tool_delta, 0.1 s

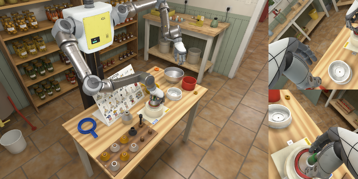R 145 859 939, -18 96 23, 95 22 -20, 40, tips 14 20 134, 26 73 135, 7 79 136, -11 45 65. L 333 688 1195, 1 100 0, -37 0 93, 42, tips 14 -21 134, 26 -80 135, 7 -80 135, -11 -44 71. Base. Camera 971, -1 63 78, 100 1 0

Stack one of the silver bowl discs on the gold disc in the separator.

R499501503500500500502t500499500i500501500m500501500r500500500 L500500500500500500501t500500500i500500500m500500500r500500499 B500500500
